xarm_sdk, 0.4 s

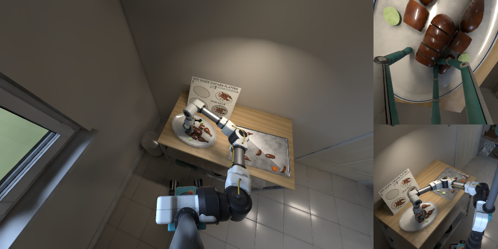R 569 -48 24, 0 0 -100, -81 59 0, 50, tips 0 -76 200, 8 5 200, -8 4 200. Base. Camera 64 -8 1036, 49 -2 -87, -4 -100 0
arm.set_servo_cartesian([569.1, -47.8, 24.2, -180.0, 0.0, -126.4])
arm.set_gripper_position(241)
arm.move_thumb(0.0, -75.8, 199.9)
arm.move_index(7.8, 4.8, 199.6)
arm.move_middle(-7.5, 4.4, 199.5)
base.move(0.0, 0.0, 0.0)

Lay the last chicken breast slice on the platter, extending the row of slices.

arm.set_servo_cartesian([560.4, -57.3, 63.3, -180.0, 0.0, -126.4])
arm.set_gripper_position(238)
arm.move_thumb(0.0, -75.2, 200.1)
arm.move_index(7.3, 5.3, 199.6)
arm.move_middle(-7.5, 4.3, 199.6)
base.move(0.0, -0.1, 0.0)
